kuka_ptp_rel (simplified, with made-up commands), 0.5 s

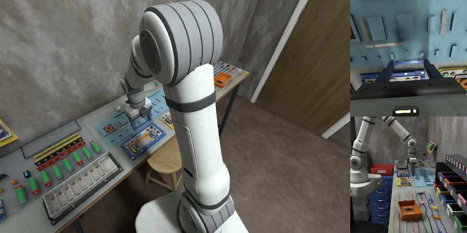R joints -12 16 119 0 45 -11, 486 89 16, 0 0 -100, 39 -92 0, 77. Torso joints 349. Camera -2 120 557, 63 -26 -73, -38 -92 0

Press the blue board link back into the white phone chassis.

PTP_REL {A1 0.00, A2 0.07, A3 -0.05, A4 -0.01, A5 0.01, A6 0.00}
GRIP(70.2)
